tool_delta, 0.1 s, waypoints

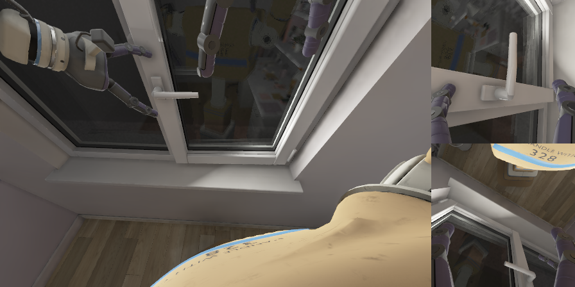R 57 50 186, 0 100 0, -90 0 -43, 126, tips 0 -74 146, 0 74 147. L -161 159 345, 51 60 61, 10 66 -74, 126, tips 0 75 146, 0 -73 147. Camera 1575, 0 74 67, 100 0 0

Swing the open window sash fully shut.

R499500500 L497496508503499499500t500500500i500499500
